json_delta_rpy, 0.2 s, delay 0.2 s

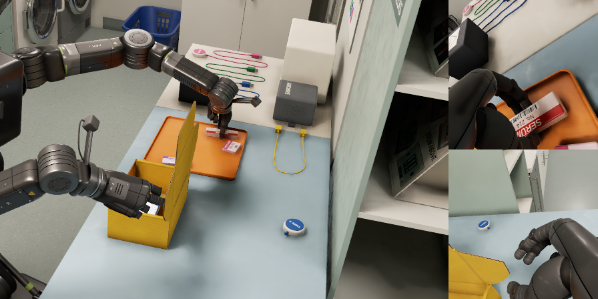R 631 -117 1104, -9 74 -67, 99 13 0, 30, tips 15 24 124, 23 69 125, 7 70 125, -10 40 66, -21 39 59. L 511 591 879, -1 2 -100, 39 -92 -2, 30, tips 15 -23 124, 24 -68 125, 7 -68 125, -10 -40 65, -21 -39 59. Base. Camera 1134 -1016 1853, -30 80 -52, 90 42 12

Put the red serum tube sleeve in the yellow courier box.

{"left": {"position": {"x": -3.5, "y": -21.1, "z": 21.4}, "rotation": {"roll": 0.0, "pitch": 0.1, "yaw": -4.6}, "grip": 0.15, "index": {"index_x": -0.2, "index_y": 1.3, "index_z": -0.3}, "middle": {"middle_x": 0.2, "middle_y": 1.4, "middle_z": -0.4}, "ring": {"ring_x": 0.0, "ring_y": 0.0, "ring_z": -1.2}, "little": {"little_x": 0.5, "little_y": -0.1, "little_z": -1.8}}}
